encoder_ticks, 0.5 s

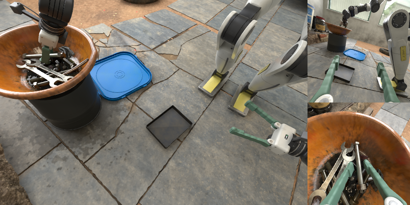R joints 67 43 -37 62 -24 -55 -83, 654 -641 313, 25 -49 -83, -76 -64 15, 34. L joints 62 21 -105 39 34 66 -130, 350 80 265, 0 -100 -7, -99 -1 10, 124. Torso joints 128. Camera 792 -37 747, -47 -29 -83, -62 78 8
2810,2533,1626,2752,1774,1417,1108,34,2754,2293,851,2488,2434,2795,572,124,128

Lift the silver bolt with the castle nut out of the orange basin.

2810,2532,1625,2749,1776,1419,1107,0,2754,2293,851,2489,2434,2795,572,124,128
